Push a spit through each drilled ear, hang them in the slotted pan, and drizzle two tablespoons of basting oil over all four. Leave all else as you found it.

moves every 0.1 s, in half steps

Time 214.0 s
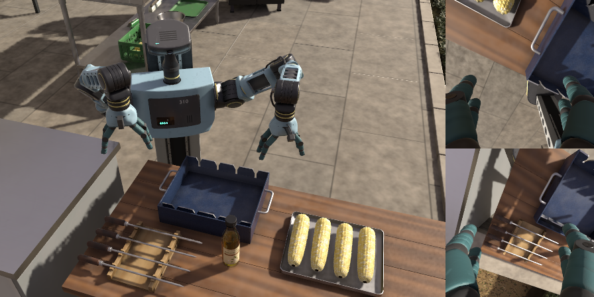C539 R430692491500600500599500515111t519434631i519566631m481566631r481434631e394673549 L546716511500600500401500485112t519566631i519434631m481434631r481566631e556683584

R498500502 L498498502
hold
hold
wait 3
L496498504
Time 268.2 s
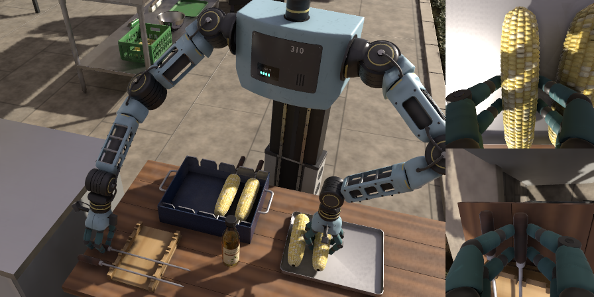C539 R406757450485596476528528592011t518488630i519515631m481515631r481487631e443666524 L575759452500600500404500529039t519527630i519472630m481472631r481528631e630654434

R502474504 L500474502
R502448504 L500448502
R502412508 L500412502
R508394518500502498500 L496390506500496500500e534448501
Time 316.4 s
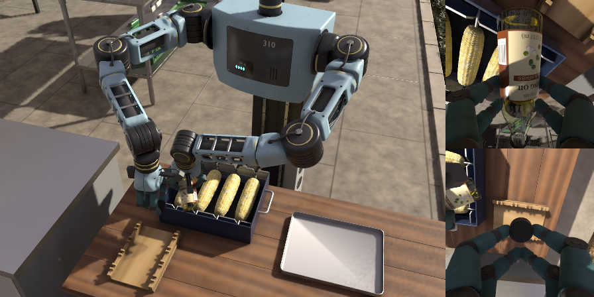C539 R454703442500600500484500401023t518482629i519522630m481506630r481497630e426632511 L472723485493592538402500482042t519528630i519470631m481470631r481528630e548655445

hold
hold
L496510502478500496500
L490524502458500491500
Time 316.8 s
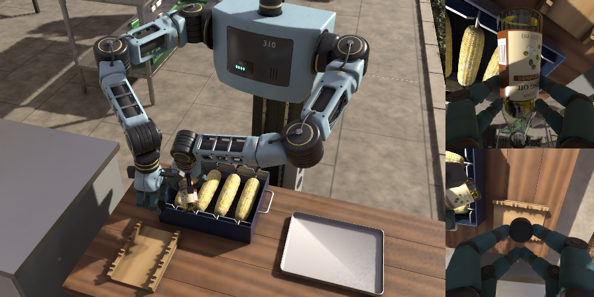C539 R454703442500600500484500401023t518482629i519522630m481506630r481497630e426632511 L472724485494593536402500481042t519528630i519470631m481470631r481528630e547654445

L490530502448500491500
L494526502452500493500
L500520502462500495500t500470488m500546477r500456477
L502512500472500495500
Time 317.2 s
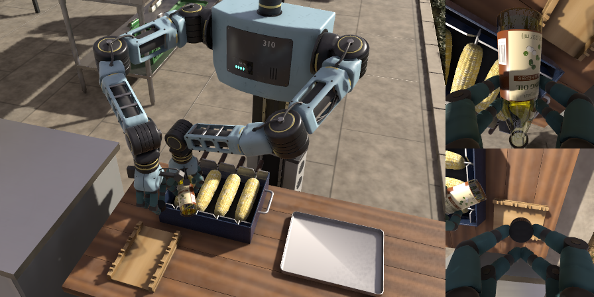C539 R454703442500600500484500401023t518482629i519522630m481506630r481497630e426632511 L470729484499600509402500482042t519528630i519470631m481470631r481528630e538651451

L504506500
L508502500
L512498498498500500500
L518498496498500500500
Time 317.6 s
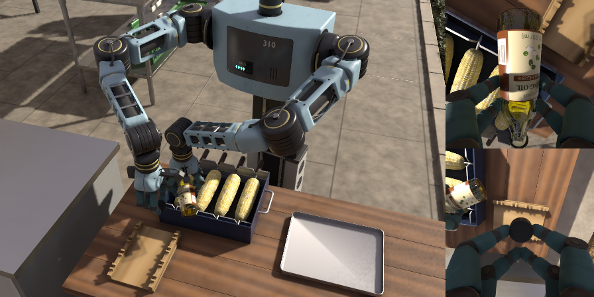C539 R454703442500600500484500401023t518482629i519522630m481506630r481497630e426632511 L471731484500600503402500481042t519528630i519470631m481470631r481528630e537651452

L520496494
L526498495
L542498489
L560498483
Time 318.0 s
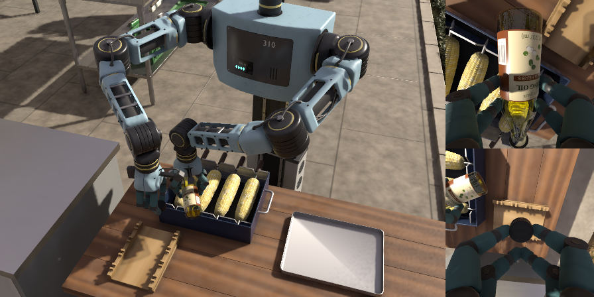C539 R454703442500600500484500401023t518482629i519522630m481506630r481497630e426632511 L475731483500600502402500482042t519528630i519470631m481470631r481528630e540650449

L574496479498500500500
L578496478
L562496483
L544498489
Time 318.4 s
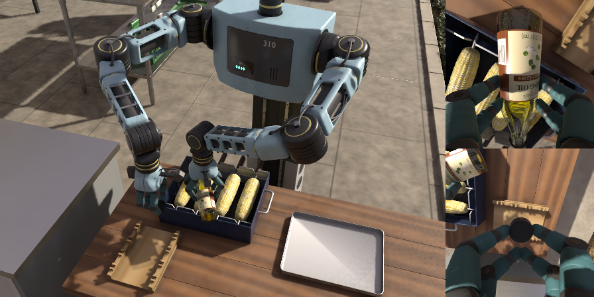C539 R454703442500600500484500401023t518482629i519522630m481506630r481497630e426632511 L487731479499600501402499481042t519528630i519470631m481470631r481528630e549649442

L528498493
L524498494
L540498491
L558498483498500498500
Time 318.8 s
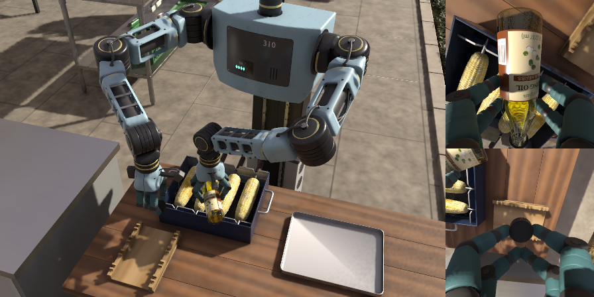C539 R454703442500600500484500401023t518482629i519522630m481506630r481497630e426632511 L491731477500600501402500482042t519528630i519470631m481470631r481528630e553648440

Rt501526488i499459474 L574498479
L578498478e557484473
L562498483e546484479
L542498489
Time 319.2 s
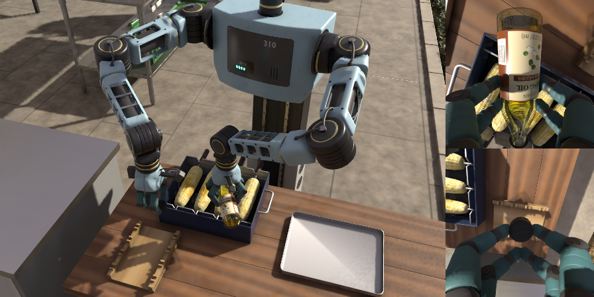C539 R454703442500600500484500401023t519482630i519521630m481506630r481497630e426632511 L503731474500600501402500482042t519528630i519470631m481470631r481528630e562646435

L526498495
L524498494
L538498489498500500500
L558498483
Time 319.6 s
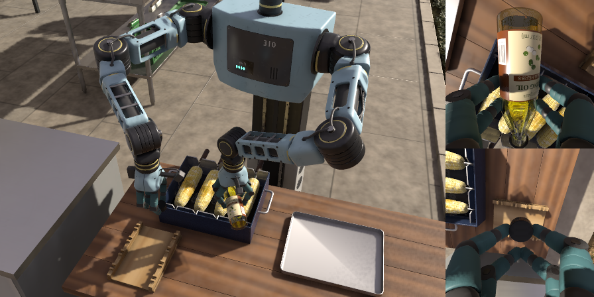C539 R454703442500600500484500401023t520482630i519521630m481506630r481497630e426632511 L508731472500600501402500482042t519528630i519470631m481470631r481528630e566645433

L574496479
L578496480
L562498485
L542498491498500498500
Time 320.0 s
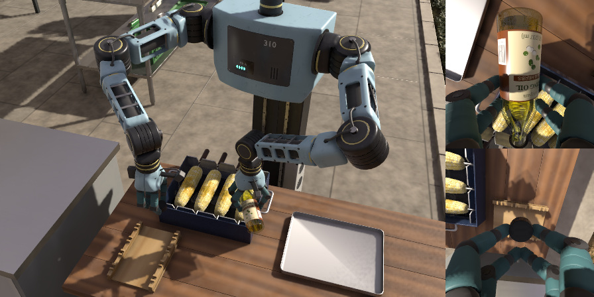C539 R454703442500600500484500401023t520482630i519521630m481506630r481497630e426632511 L520731468499600500402499481042t519528630i519470631m481470631r481528630e578643431

L526498495
L518498494
L512498496
L508496500500500500500
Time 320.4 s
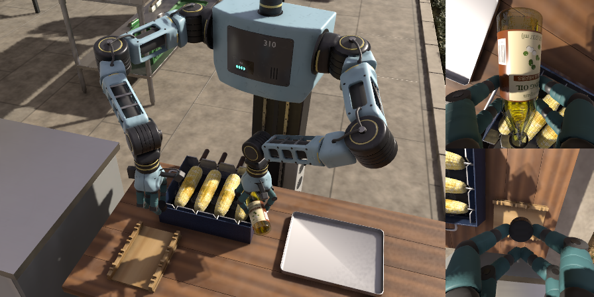C539 R454703442500600500484500401023t520482630i519521630m481506630r481497630e426632511 L524731467500600500402500481042t519528630i519470631m481470631r481528630e582642431

L506488500510500502500
L504480500524500504500
L502468500540500507500
L502462502550500509500
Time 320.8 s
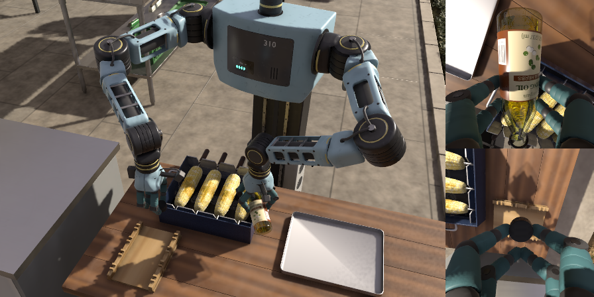C539 R454703442500600500484500401023t520482630i519521630m481506630r481497630e426632511 L525729467498599511402501482042t519528630i519470631m481470631r481528630e587640431

L500466502552500511500
L500476498550500511500
L500484498556500511500
L500486496564500513500
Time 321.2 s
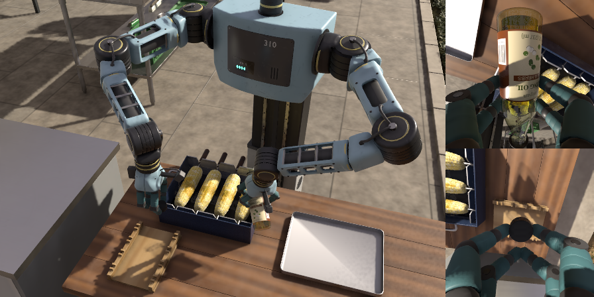C539 R454703442500600500484500401023t520482630i519521630m481506630r481497630e426632511 L525724468493591541402501482042t519528630i519470631m481470631r481528630e596641432

L500486496570500515500
L500484496574498515500
L502486498574498515500
L500486498574498515500
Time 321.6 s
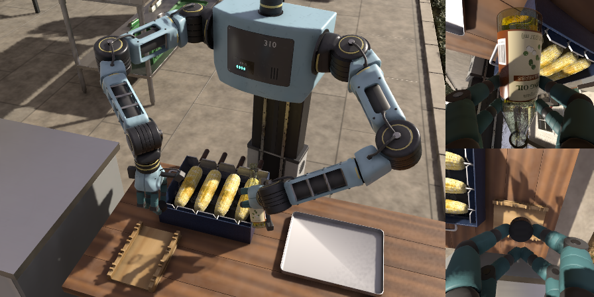C539 R454703442500600500484500401023t520482630i519521630m481506630r481497630e426632511 L525721467486565575402500482042t519528630i519470631m481470631r481528630e599648434

L500486500574500515500
L500486500572500515500
L500488502564500513500
L500490502550498511500
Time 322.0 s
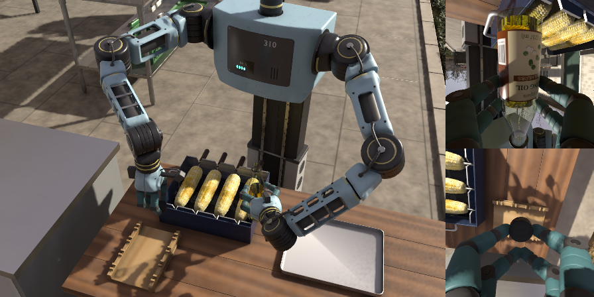C539 R454703442500600500484500401023t520482630i519521630m481506630r481497630e426632511 L525718467482527595402500482042t519528630i519470631m481470631r481528630e593659438

L500494504530498507500
hold
hold
hold
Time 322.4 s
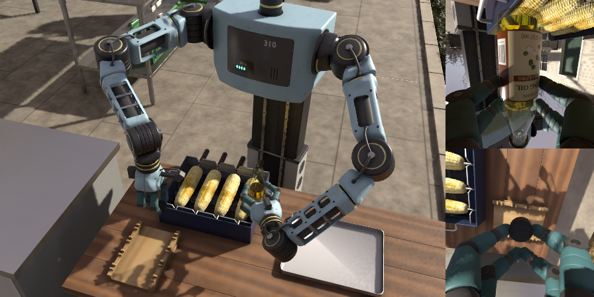C539 R454703442500600500484500401023t520482630i519521630m481506630r481497630e426632511 L524718467481513597402499481042t519528630i519470631m481470631r481528630e590663440

Rt499526488i501459474
Ri501459474
Ri501459474
Ri501459474
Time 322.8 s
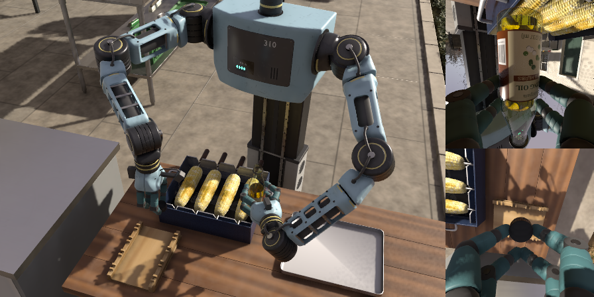C539 R454703442500600501484500401023t519482630i519521630m481506630r481497630e426632511 L524718467481513597402499481042t519528630i519470631m481470631r481528630e590663440

Ri501459474
Ri501459474
Ri501459474
Ri501459474
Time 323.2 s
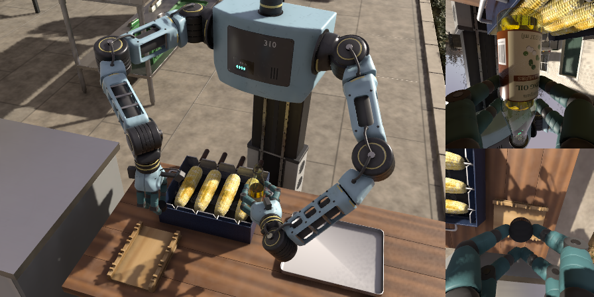C539 R454703442500600501484500401023t519482630i519521630m481506630r481497630e426632511 L524718467481514597402499481042t519528630i519470631m481470631r481528630e590663440

Ri501459474
Ri501459474
Ri501459474
Ri501459474 L500498504490500498500
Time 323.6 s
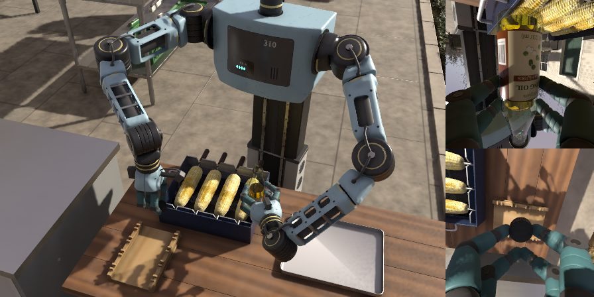C539 R454703442500600501484500401023t519482630i519521630m481506630r481497630e426632511 L524718467481514597402499481042t519528630i519470631m481470631r481528630e590663440

Ri501459474 L502498506478500496500
Ri501459474 L502498508464500493500
Ri501459474 L504498510456500491500e530452479
Ri501459474 L504500516448500489500
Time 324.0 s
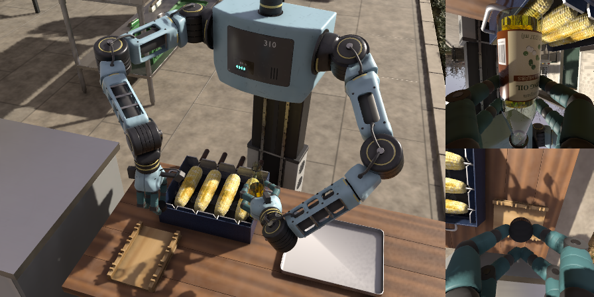C539 R454703442500600501484500401023t519482630i519521630m481506630r481497630e426632511 L525718468482530593402499481042t519528630i519470631m481470631r481528630e594658438

Ri501459474 L506504522440500487500
Ri501459474 L507506526434500487500
Ri501459474 L507506528430502487500
Ri501459474 L507508528430502487500
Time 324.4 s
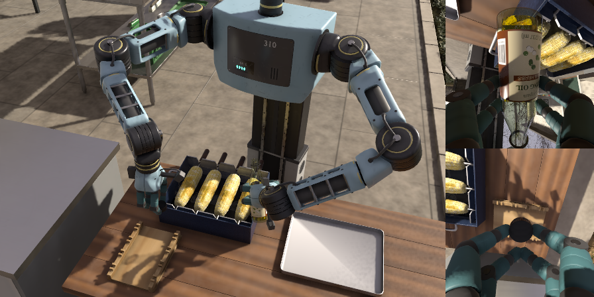C539 R454703442500600501484501401023t519482630i519521630m481506630r481497630e426632511 L526721472486564576402500481042t519528630i519470631m481470631r481528630e600648435

Ri501459474 L505508530430502487500
Ri501459474 L505508530430500487500
Ri501459474 L505508528432500489500
Ri501459474 L504514520436500489500
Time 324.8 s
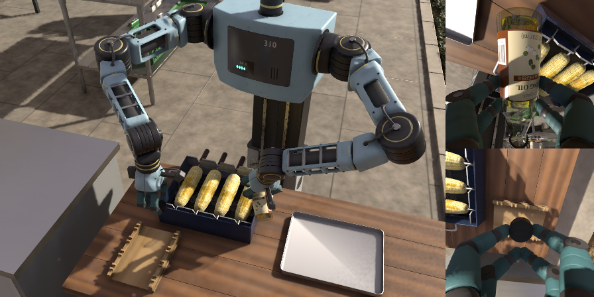C539 R454703442500600501484501401023t519482630i519521630m481506630r481497630e426632511 L527723476493590544402501482042t519528630i519470631m481470631r481528630e597640432

Ri501459474 L502522510442500489500
Ri501459474 L500526502448500491500
Ri501459474 L500528500454500491500
Ri501459474 L500522500464500493500
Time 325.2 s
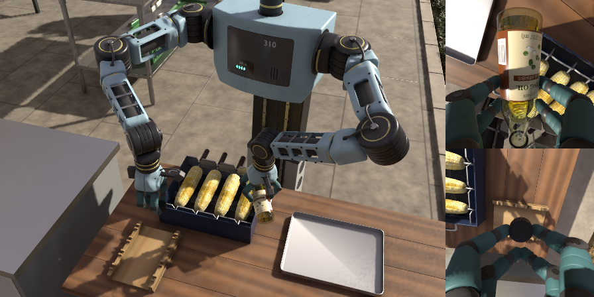C539 R454703442500600501484500401023t519482630i519521630m481506630r481497630e426632511 L527728476498599514402500482042t519528630i519470631m481470631r481528630e585640430

Ri501459474 L500516502474500495500
Ri501459474 L500508504484500498500
Ri501459474 L498504504
Ri501459474 L494500506
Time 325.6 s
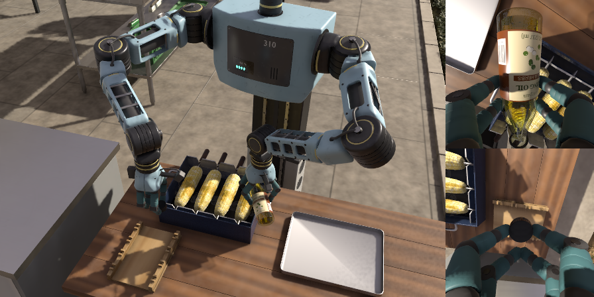C539 R454703442500600500484500401023t519482630i519521630m481506630r481497630e426632511 L527731476500600502402500482042t519528630i519470631m481470631r481528630e580642431

Ri501459474 L488498506
Ri501459474 L484496508
Ri501459474 L480496508
Ri501459474 L464496513e458504507
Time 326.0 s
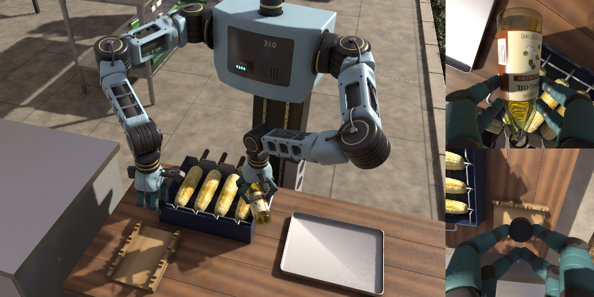C539 R454703442500600501484500401023t519482630i519521630m481506630r481497630e426632511 L525731476500600502402500482042t519528630i519470631m481470631r481528630e577643431

Ri501459474 L444498521e440508511
Ri501459474 L429498525e428512517
Ri501459474 L425498527e430514519
Ri501459474 L440496521e446510517
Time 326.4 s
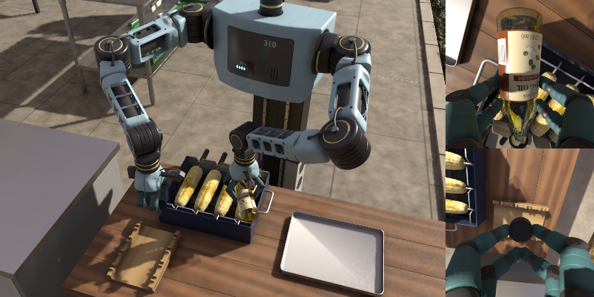C539 R454703442500600501484500401023t519482630i519521630m481506630r481497630e426632511 L514731480500600502402501482042t519528630i519470631m481470631r481528630e566645433

Ri501459474 L460496515
Ri501459474 L476496510
Ri501459473 L482498510
Ri501459473 L466498513
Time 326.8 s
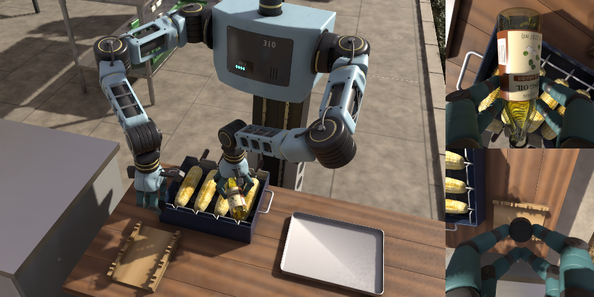C539 R454703442500600500484500401023t519482630i519521630m481506630r481497630e426632511 L508731482500600502402501482042t519528630i519470631m481470631r481528630e561646435

Ri501459474 L446498519
Ri501460474 L429496525
Ri501460474 L425496527498500500500
Ri501460474 L442496521
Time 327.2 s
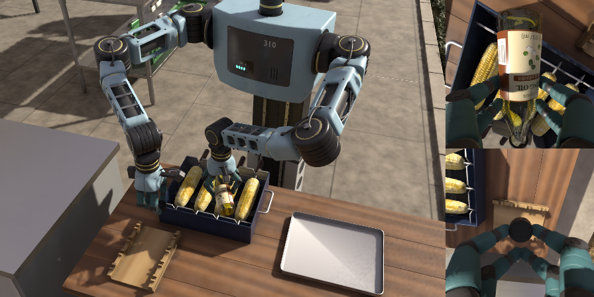C539 R454703442500600501484500401023t519482630i519521630m481506630r481497630e426632511 L497731485501600502402501482042t519528630i519470631m481470631r481528630e552648440

Ri501460474 L462496515
Ri501460474 L478496510
Ri501460474 L480496508
Ri501460474 L466498511
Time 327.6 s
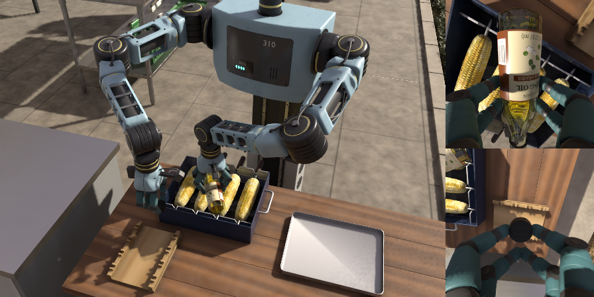C539 R454703442500600500484500401023t519482630i519521630m481506630r481497630e426632511 L491731487501600501402501482042t519528630i519470631m481470631r481528630e547649443

Ri501460474 L446498519
Ri501460474 L431498525
Ri501460474 L427496527
Ri501460474 L442496521
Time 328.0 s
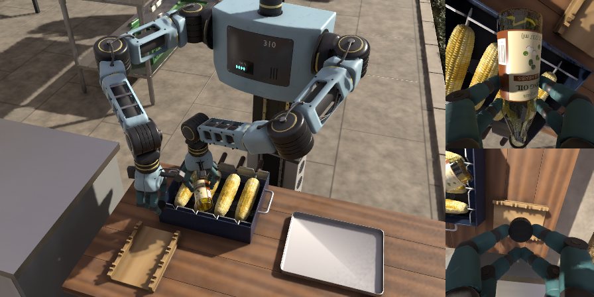C539 R454703442500600501484500401023t519482630i519521630m481506630r481497630e426632511 L480731490501600501402501482042t519528630i519470631m481470631r481528630e540650449

Ri501460474 L462496513
Ri501460474 L478496510
Ri501460474 L484496506
Ri501460474 L490496506
